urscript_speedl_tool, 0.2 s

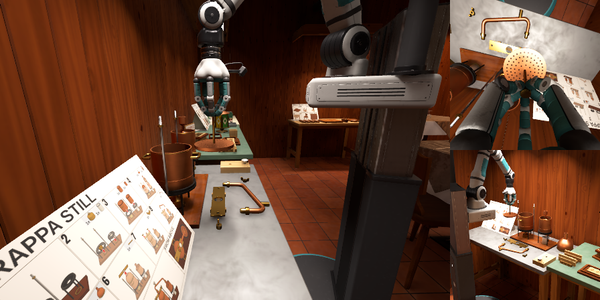R -38 51 642, 0 100 -1, -63 0 -77, 12, tips 0 -14 146, 15 -5 147, 9 12 146, -8 11 147, -13 -4 146. Base. Camera 425, 0 26 96, 100 2 0

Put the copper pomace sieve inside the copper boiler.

speedl(in_tool([-0.221, -0.013, -0.039, 0.03, -0.02, 0.35]), a=5)
rq_move(218)
set_thumb([0.000, 0.000, 0.000])
set_index([0.000, 0.000, 0.000])
set_middle([0.000, 0.000, 0.000])
set_ring([0.000, 0.000, 0.000])
set_little([0.000, 0.000, 0.000])
set_base([0.000, 0.000, 0.00])
